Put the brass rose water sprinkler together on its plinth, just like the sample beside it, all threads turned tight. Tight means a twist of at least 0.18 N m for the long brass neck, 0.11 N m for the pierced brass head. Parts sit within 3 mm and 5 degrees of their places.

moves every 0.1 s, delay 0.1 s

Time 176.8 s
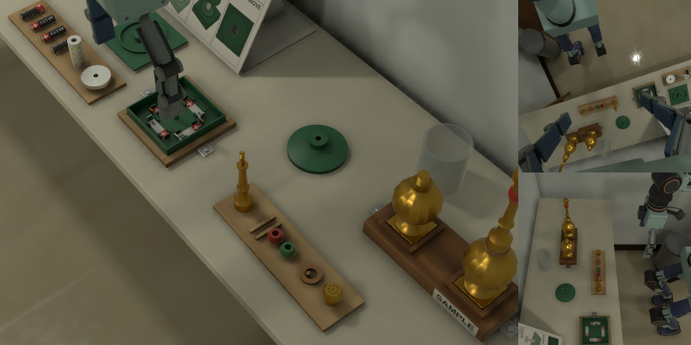C552 R460668417500600500442500581138e408618349

hold
B504499500
B515496500
B529493500
B542490500
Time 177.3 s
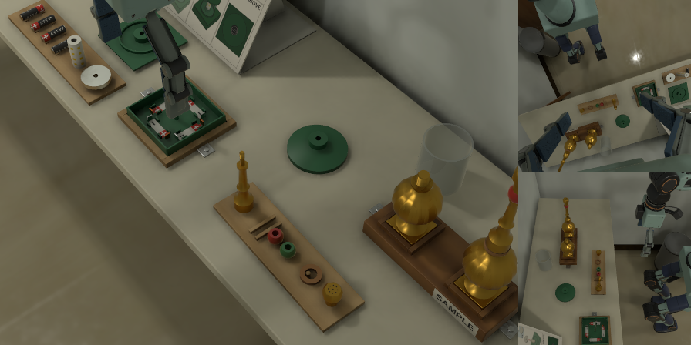C552 R463668419501600500442500581138e410618350

B551487501
B556486501
B556486500
B553487500
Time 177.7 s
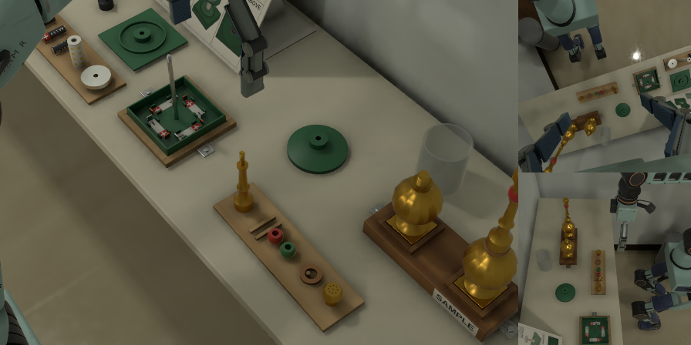C552 R485668427500600500442500581138e430618358

B545489501
B535492501
B521495500
hold
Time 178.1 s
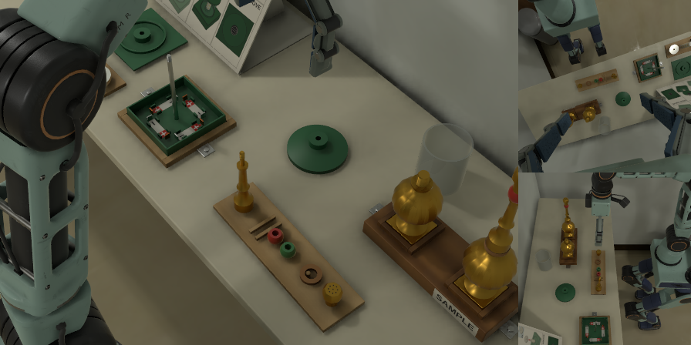C552 R502668435500600500441500581138e449618366

hold
hold
hold
hold
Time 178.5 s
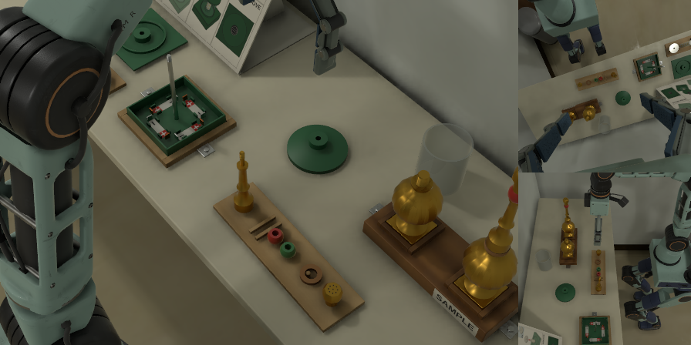C552 R502668435500600500441500581138e451618366

hold
R501508497500495500460
R503517494500489500460
R505529491500482500460
R506538488500476500460
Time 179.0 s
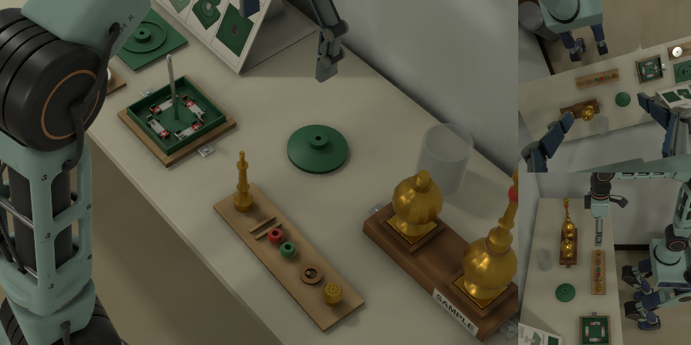C552 R503672434500600500435500576125e450618365

R507545485500472500460
R507548484500469500460
R507548484500469500469
R507549484500469500500
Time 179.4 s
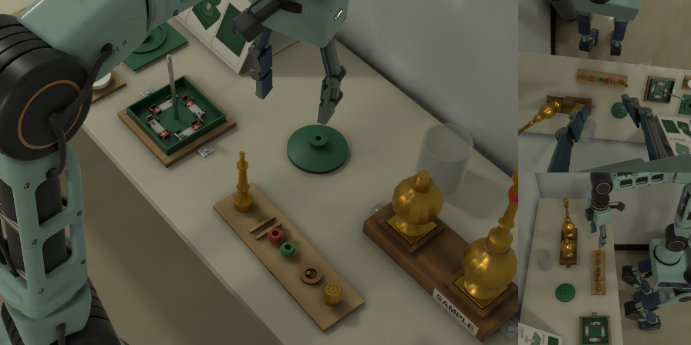C552 R506691428500600500410500544069e447617363

R508550484500468500500
R508550484500468499500
R508550484500469499500
R507549484500470500500
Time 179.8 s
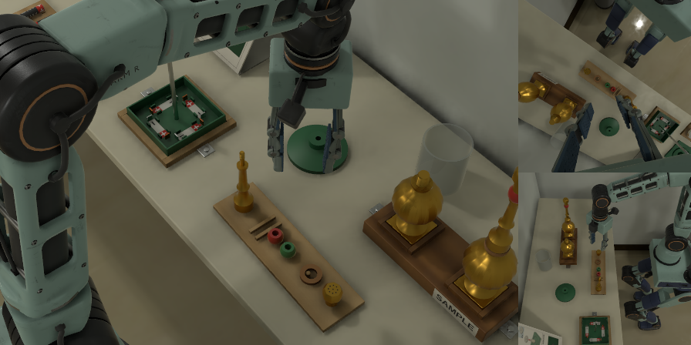C552 R510713421500600500400500497052e449617363

R507550484500470500500
R507549486501473499500
R505547488501477499500
R504543491500482500500
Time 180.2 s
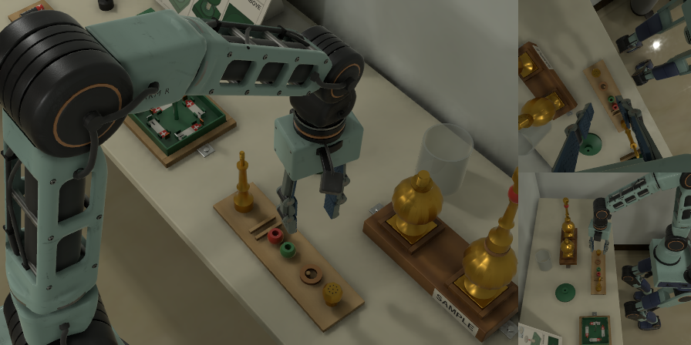C552 R513734414500600500411500455052e456619366

R502533495500489500500
R501522498500496499500
R500510499
hold
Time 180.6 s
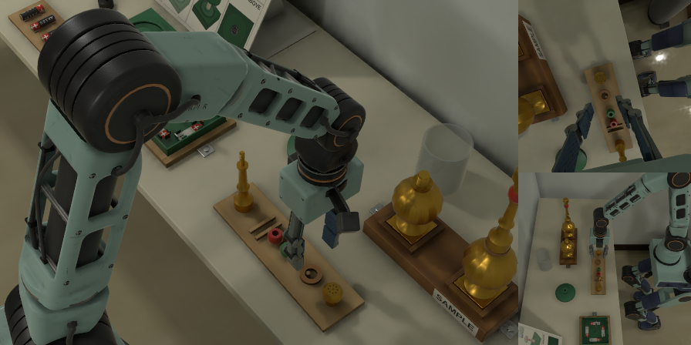C552 R514750412499600500420500440052e465621369

R500500500
hold
R500501500
R500507500
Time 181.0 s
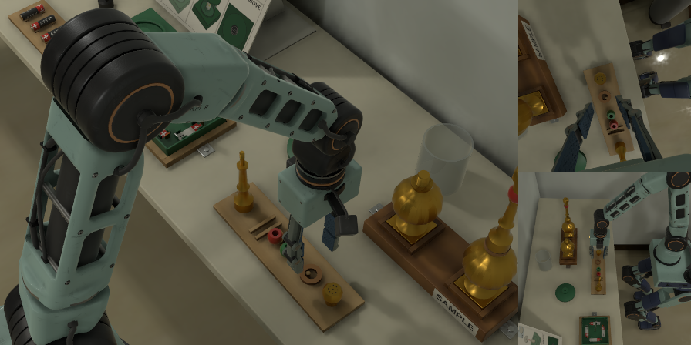C552 R514750412500600500420500440052e465621369

R500515500
R500523500
R500526500
R500522499
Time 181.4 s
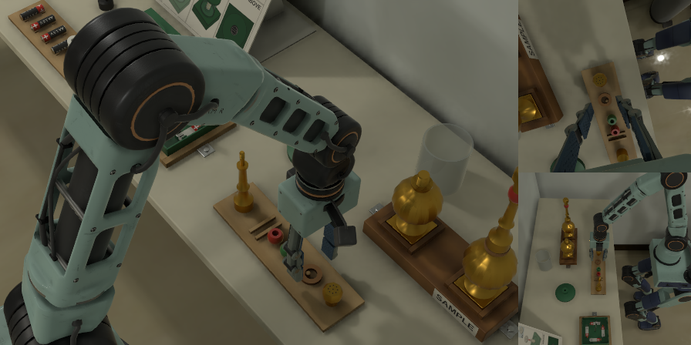C552 R514758412500600500420500440052e469623371

R500515499
R500507500
R500502500
hold
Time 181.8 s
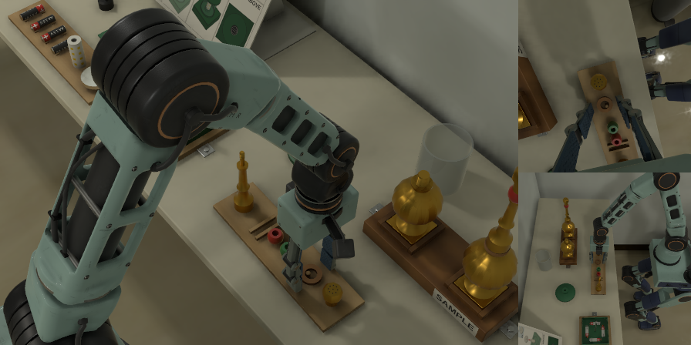C552 R514763412500600500420500440052e474625373

R500500500500500500475
hold
hold
hold
hold
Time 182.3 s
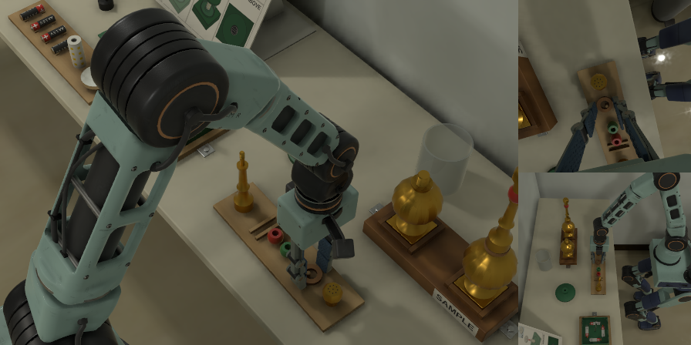C552 R514763412500600500420500440032e474625373

hold
R500500500500500500493
R500500500500500500504
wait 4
R500491500
R501481500
R505470502500501500500
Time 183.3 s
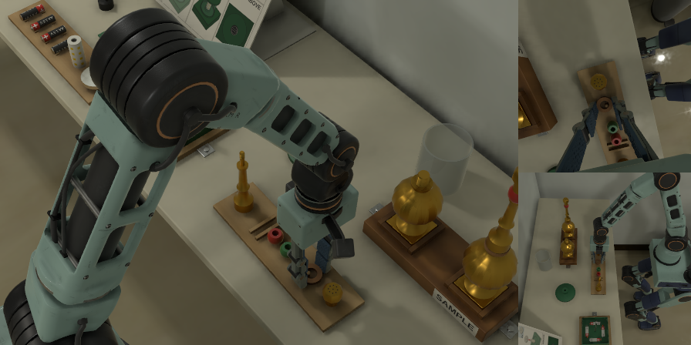C552 R514762412500600500420500440032e473625373

R510464505500502500500
R518460509500504501500
R526458513500506501500
R531459515500507501500
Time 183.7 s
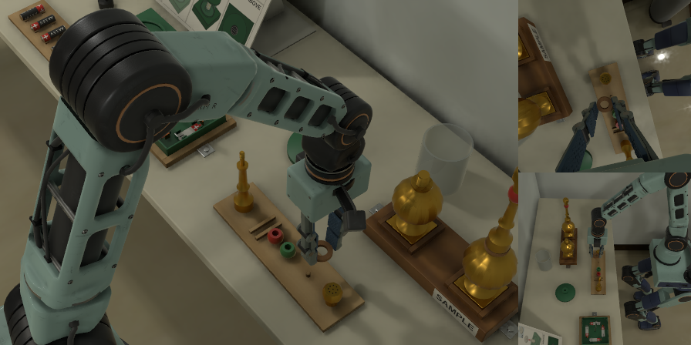C552 R519747414500600500418501443032e466622369

R534460515500507500500
R537462516500507500500
R538465517500508500500
R539471518500508500500
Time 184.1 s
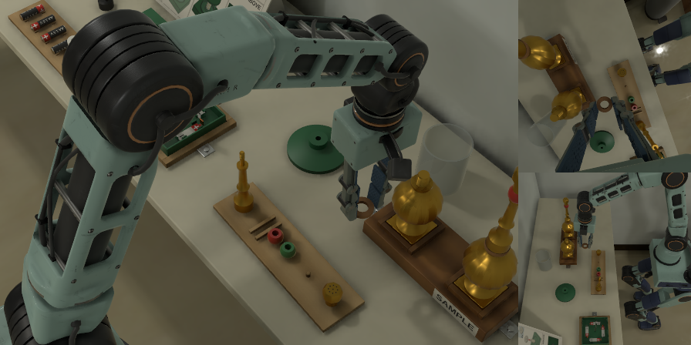C552 R533729420500600500413500452032e470623371

R539477518500507499500
R535488516499506499500
R527499513500505499500
R517508508
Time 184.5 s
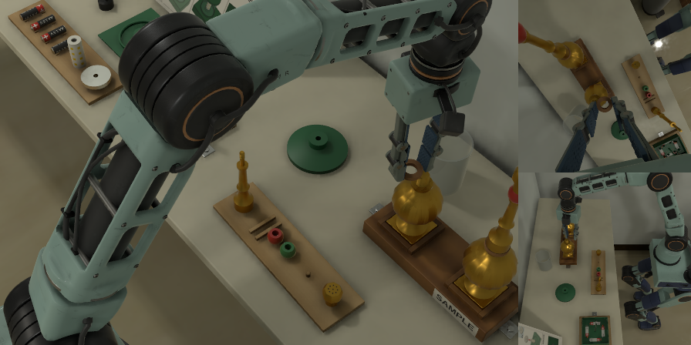C552 R549719428500600500408499461032e481629376

R509512503
R503509501500501500500
hold
hold
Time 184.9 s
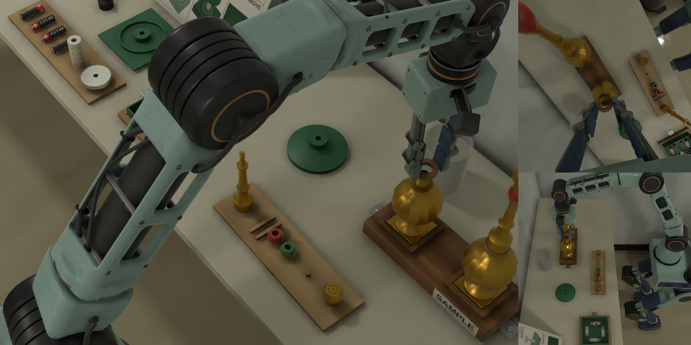C552 R553722430500600500407500464032e485632378

hold
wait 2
R499502500
R499505500
R499506500500500499500
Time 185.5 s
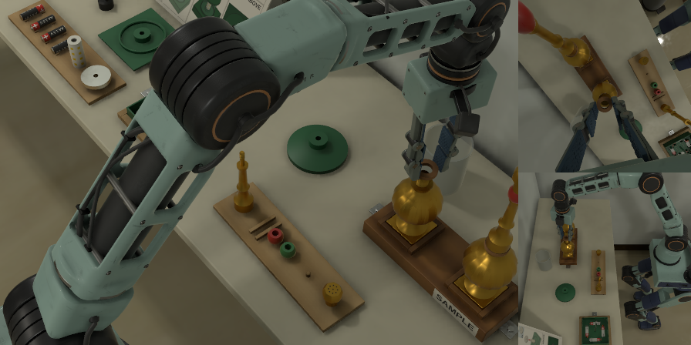C552 R553723430500600500407500464032e485632379

R499506500
R500505500
R500505500
R500506500
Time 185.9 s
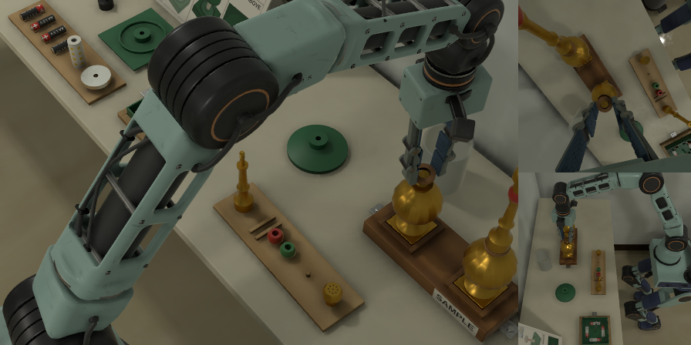C552 R553725430500600500407500464032e485632379

R500506500
R500506500
R500505500
R500505500
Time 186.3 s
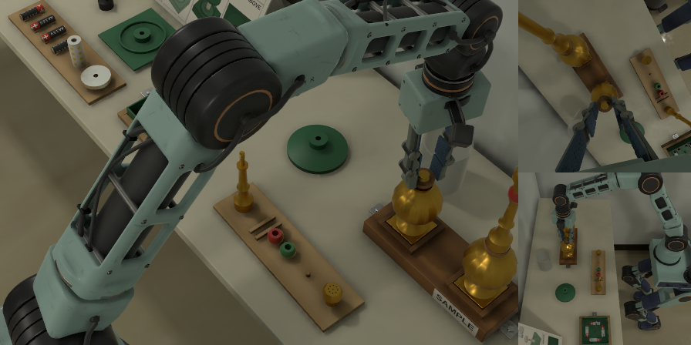C552 R553728430500600500407500464032e486633379

R500504500
hold
hold
R500501500500500500520
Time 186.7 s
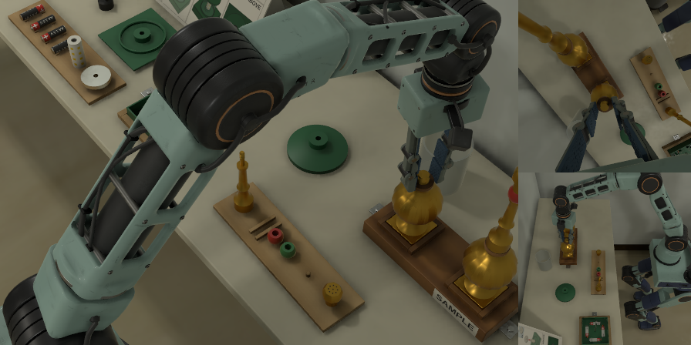C552 R553729430500600500407500464032e486633379

hold
hold
hold
R500496500
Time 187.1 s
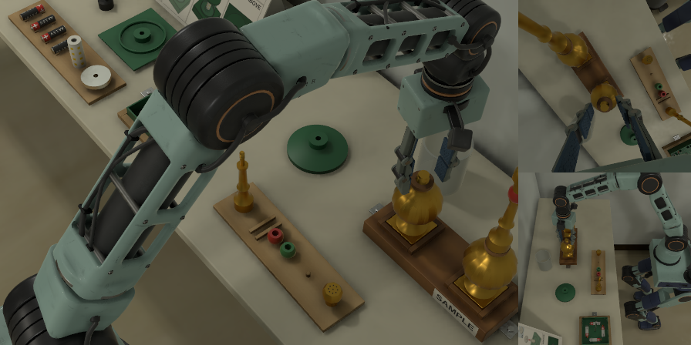C552 R553729430500600500407500464052e486633379

R500489500
R497482501500499500500
R490478504500498500500
R479478507500497500500
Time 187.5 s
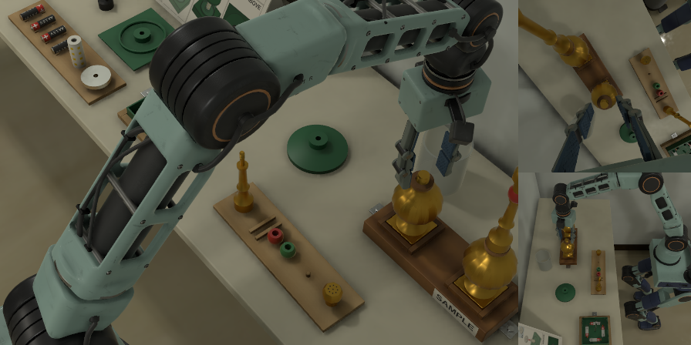C552 R552725430500600500407500464052e485632378

R467483509500496500500
R458488511500494500500
R452492512500494501500
R449496511500494501500
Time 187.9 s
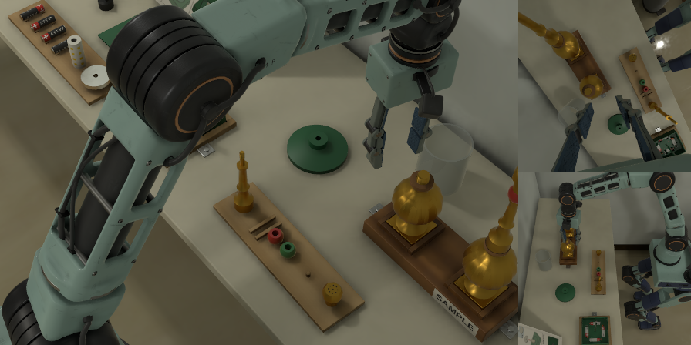C552 R539717434501600500409501457052e475626376

R449499511499494501500
R449501511499494501500
R449502511500494501500
R450503510500494500500
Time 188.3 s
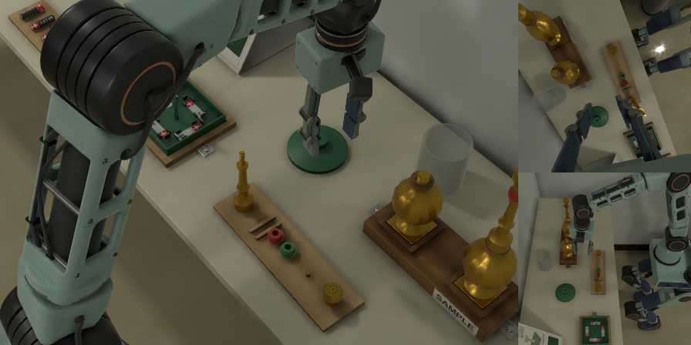C552 R517717439501600500414500449052e463621373

R450506511500494500500
R455510510500494501500
R463514508500495501500
R474516505500497501500
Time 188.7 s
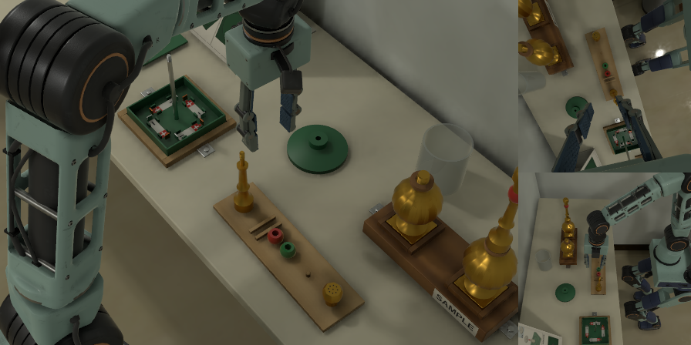C552 R496719443501600500419501442052e454619371

R486517503
R495514501
hold
R500501500
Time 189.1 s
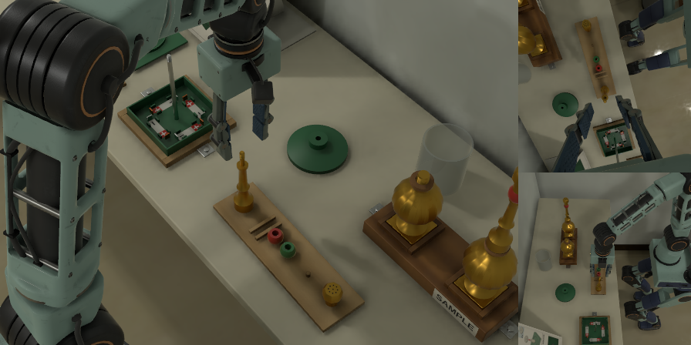C552 R488726444500600500420500440052e454619372

hold
hold
R500509501
R499519501
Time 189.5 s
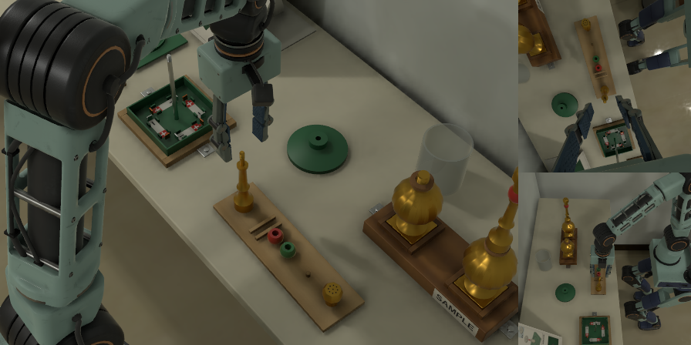C552 R488727444500600500420500440052e454619372

R500531501
R500540500
R500545500
R500546499
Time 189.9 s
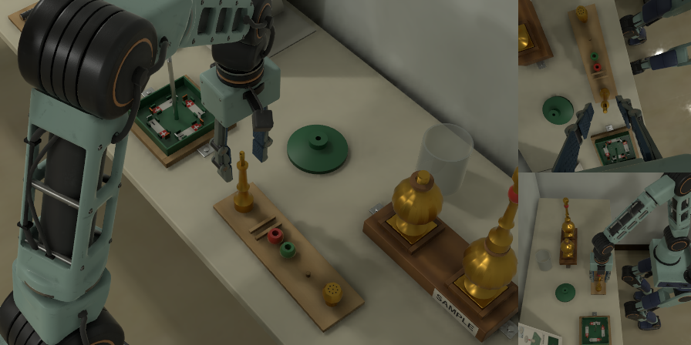C552 R488742445500600500420500440052e459621377

R500542499
R499538500
R499528500
R500518500
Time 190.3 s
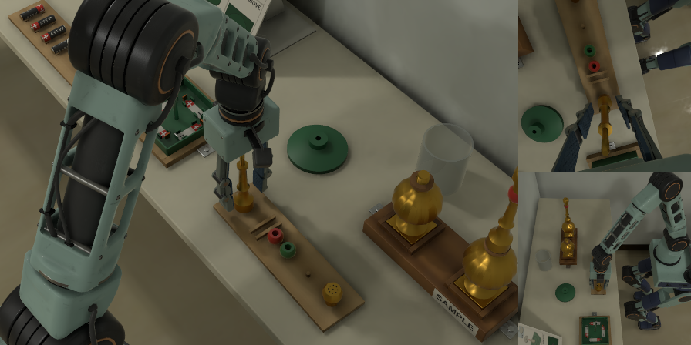C552 R488760445500600500420500440052e467626386

R500509500
hold
hold
R500500500500499500460
R500500500500500500460
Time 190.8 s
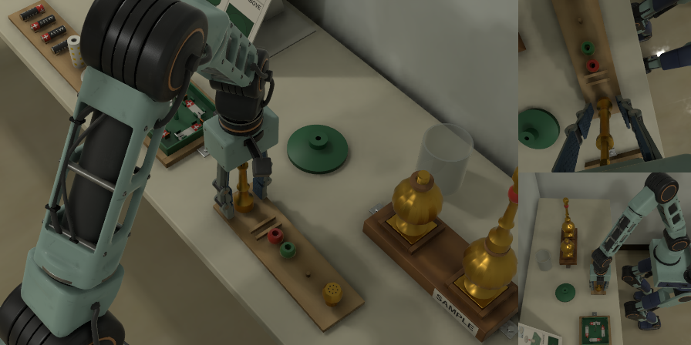C552 R488763445500600500420500440052e469628388

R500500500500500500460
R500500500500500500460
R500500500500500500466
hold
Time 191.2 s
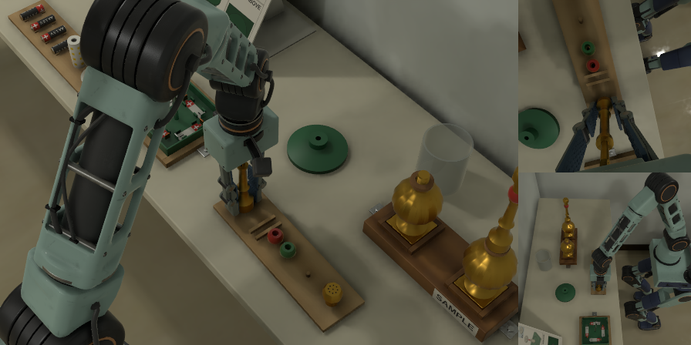C552 R488763445500600500420500439031e469628388

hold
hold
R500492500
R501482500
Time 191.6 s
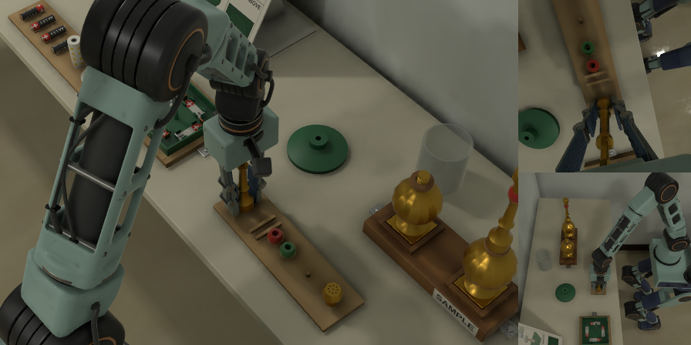C552 R488763444500600500420500439031e469628388

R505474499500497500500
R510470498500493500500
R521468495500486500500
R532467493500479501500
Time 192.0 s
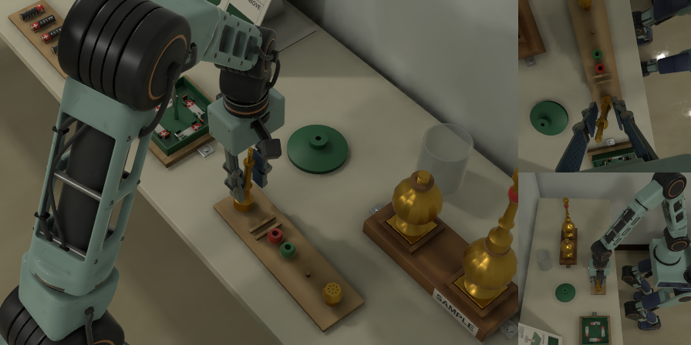C552 R491751444501600500425501433032e466625383

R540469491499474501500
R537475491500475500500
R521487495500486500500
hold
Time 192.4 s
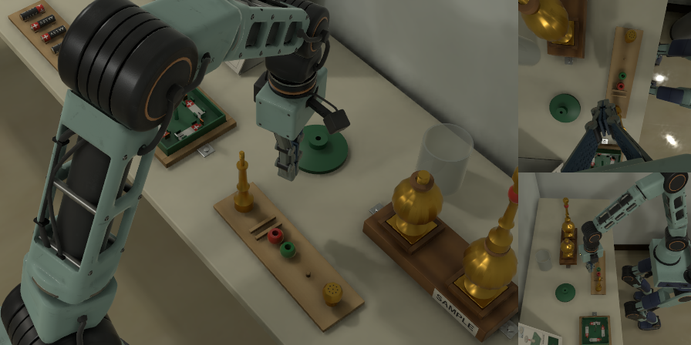C552 R507739440500600501452500412000e467623376

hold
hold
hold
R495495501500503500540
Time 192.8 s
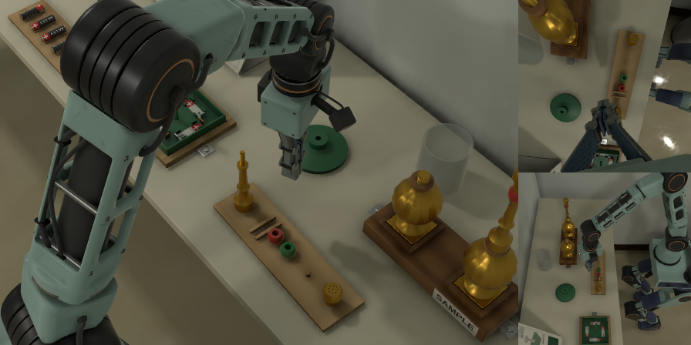C552 R507739440500600500453500412000e468623376

R490488501500507500540
R483480502500511500540
R477476503500515500540
R472475505500518500529
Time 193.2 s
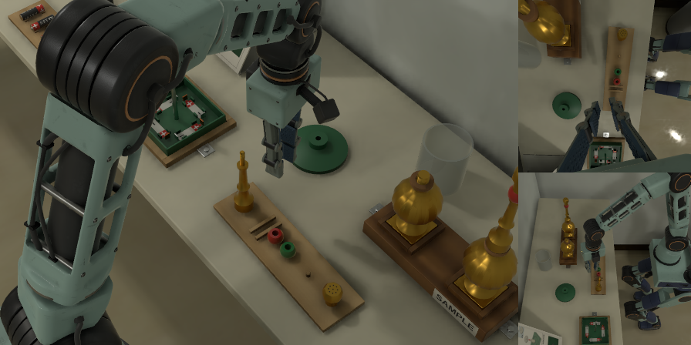C552 R501733441500600500442500418030e464622374

R472477506499519500500
R477485507499516500500
R482494506500512501500
R489503504500507501500
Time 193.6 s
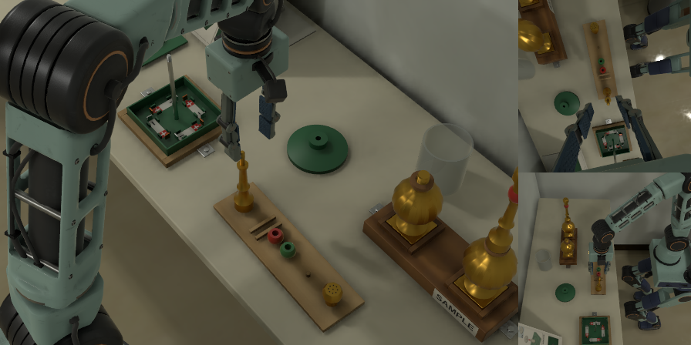C552 R490724444501600500423501436052e455619371

R495509502500503500500
R499507501500501500500
R500502500
R500500500
